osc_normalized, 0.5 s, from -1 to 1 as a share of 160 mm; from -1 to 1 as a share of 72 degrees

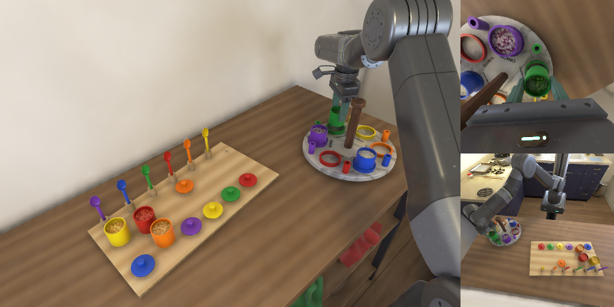R 642 -395 87, 0 0 -100, 90 -44 0, 51. Base. Camera 99 313 631, 68 -36 -64, -52 -85 -7

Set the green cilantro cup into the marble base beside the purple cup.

[-0.003, 0.000, -0.032, 0.000, 0.000, 0.000, 0.10, 0.000, 0.000, 0.000]
